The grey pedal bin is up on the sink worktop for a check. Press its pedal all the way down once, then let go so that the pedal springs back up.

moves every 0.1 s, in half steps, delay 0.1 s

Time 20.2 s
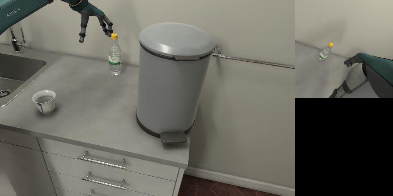C537 R453589464500600500572500569096t515488623i521606624m504606625e378578387

hold
Rt507504501i500503499m500501500
Rt537527501i501509496m500509499
Rt558557487i503525486m500522495
Rt552583467i505531479m500539482
Rt513590452i505531475m500536479
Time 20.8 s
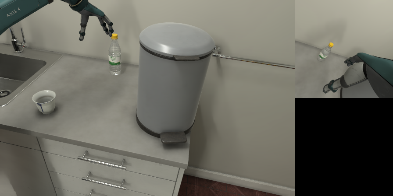C537 R453589464500600500572500569084t562522620i523620617m504621623e378578387

Rt487565462
Ri501503496m500508493
Rt487511495i498495505m500499501
Rt495495505i492472522m500477515
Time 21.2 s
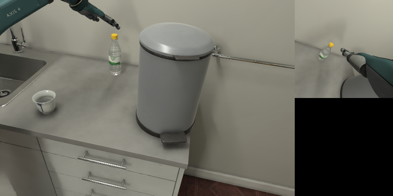C537 R453589464500600500572500569032t562600577i527642599m504651604e378578387

Rt492480511i490441528m500423515
Rt483465511i493419520m501403484
Rt471456501i497435507m502420458
Rt471462494i501462498
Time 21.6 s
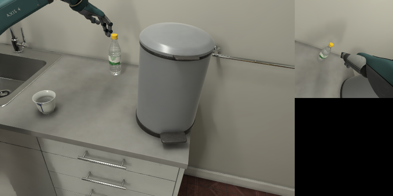C537 R453589464500600500572500569000t547577588i516575629m505563610e378578387

Rt479474493i501488498m501491480
Rt491489496i500496499
Rt497497499m501500494
R503502490502502498500t498498499i500497499
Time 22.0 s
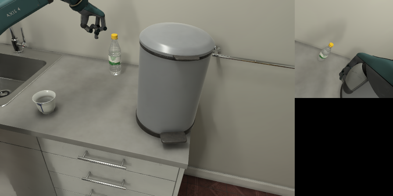C537 R453589464500600500572500569000t523546581i517550625m506544579e378578387

R508508473504504494500
R516512451509508491500
R521516435513512487500
R528524420515516483500
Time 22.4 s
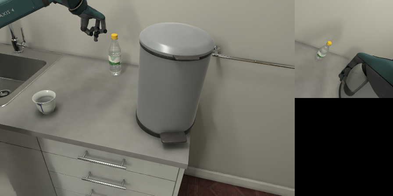C537 R456591458505600504575493566000t521544581i517547624m507544574e370571377

R533528408516518479500
R540532403516518477500
R542534401514520475500
R546534401514520477500
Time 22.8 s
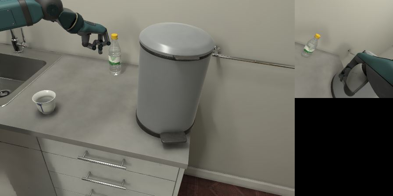C537 R463597440521597515580474554000t521544581i517547624m507544574e357565363

R548534404512520477500
R552536406512520477500
R556540408510520477500
R559540412510520477500
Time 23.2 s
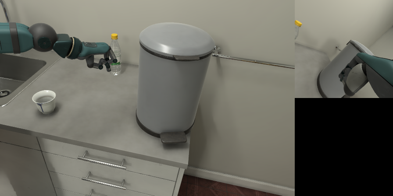C537 R474604421539590519581456539000t521544581i518547624m507544574e352564358

R563540415508520477500
R567542419508518477500
R570546423506518478500
R574548430506516478500
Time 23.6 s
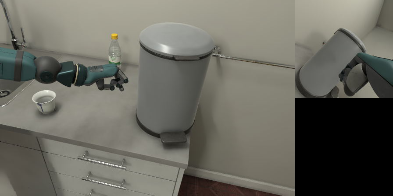C537 R487612404556581519577441525000t521544581i518547624m507544574e357565358

R578548434504516480500
R583550442504514480500
R586552451503512482500
R587556463503510484500
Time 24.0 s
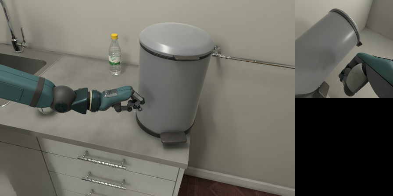C537 R504622392568572515570430515000t521544581i518547624m507544574e373569360

R590556475503506484500
R585556489501504486500
R574554500501502490500
R556546508500500494500
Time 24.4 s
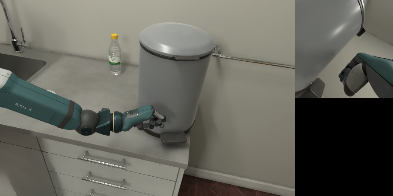C537 R522634388575565513564424511000t521544581i518547624m507544574e391579362

R539536513
R523524514500498498500
R511512509
R504506504
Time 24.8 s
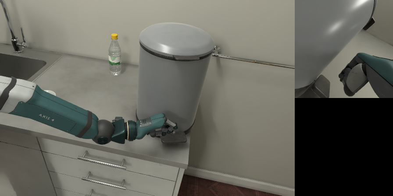C537 R530640390576563513562423511000t521544581i518547624m507544574e398584363

hold
R500500502
hold
hold
R502504504
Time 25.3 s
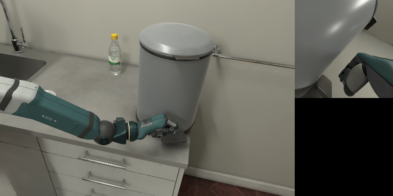C537 R530641391576563514562422511000t521544581i518547624m507544574e398584363

R507510511500498502500
R513520517
R515530519500498502500
R511532517500498502500
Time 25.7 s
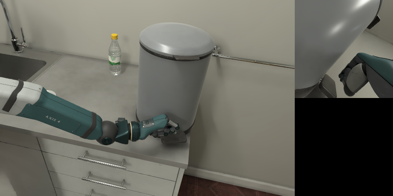C537 R532644394576564515563423512000t521544581i518547624m507544574e401587365

R505534510
R504528506
R502526502
R500522502
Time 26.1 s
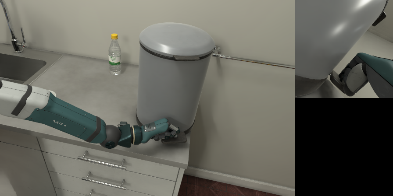C537 R533650395575564515563423512000t521544580i517547624m507544574e404590366

R500530502
R502538502
R502544500
R502546500
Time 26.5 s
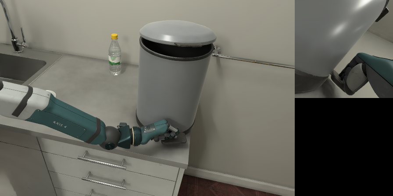C537 R533652395575564515563424512000t521546579i517549625m507544574e405591366

R504546500t499497502
R504544500
R504540500t499496502i500498499
R504534500
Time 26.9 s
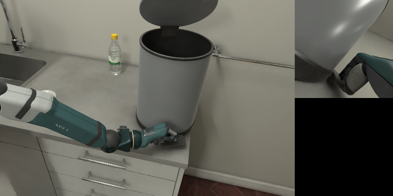C537 R533656395575565515563424512000t521546579i517549625m507544574e406592366

Rt499495502
R502518502
Ri499500500
Rt500496502i500501500
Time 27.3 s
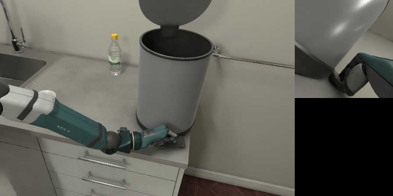C537 R533657395575565515563424512000t521544580i517548625m507544574e407593366

R500516500
R500508500i500499500
R500500500i500501500
R500492500
R500482500t500498501i500500499
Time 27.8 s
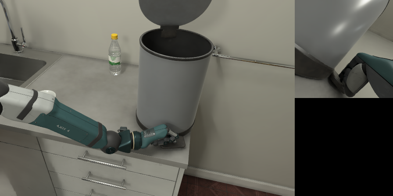C537 R533656395575565515564424512000t521542581i517548624m507544574e406592366

R500474500i499500500
R500472500t500499500i500500501
R500468500t499500500
R498464500t500501500i500499500
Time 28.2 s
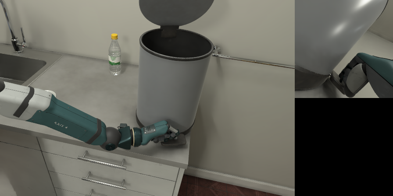C537 R533650395575564515563424512000t521542582i517548625m507544574e404590366

R496458498t500502499
R491450489
R482444478500502498500
R471438466500504498500
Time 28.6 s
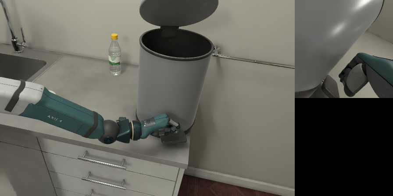C537 R531640393576564514563423512000t521544581i517548624m507544574e399585364

R461438455500506498500
R456444446500508498500
R450450442500508498500
R452458442500508498500
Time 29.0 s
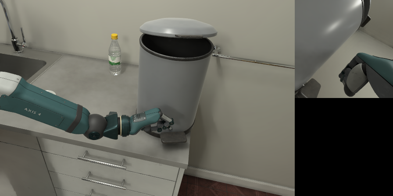C537 R522628382577563511562422509000t521544581i517548624m507544574e387576360

R456466446500508498500
R465476455500506500500
R475482466500506500500
R483490481
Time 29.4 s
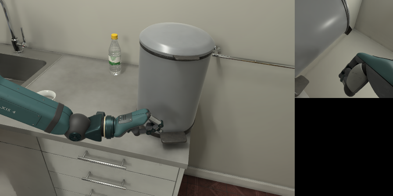C537 R514622373578562507561421505000t521544581i517548624m507544574e378571357

hold
hold
hold
R500500498
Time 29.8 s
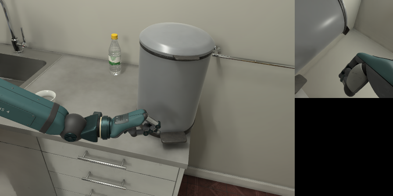C537 R513622372578562507562421505000t521544581i517548624m507544574e377570357

hold
hold
hold
hold
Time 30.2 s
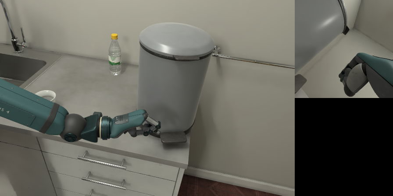C537 R513622372578562507562421505000t521544581i517548624m507544574e377570356

hold
hold
hold
hold
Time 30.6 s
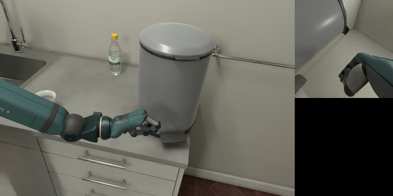C537 R513622372578562507562421505000t521544581i517548624m507544574e377570356

done
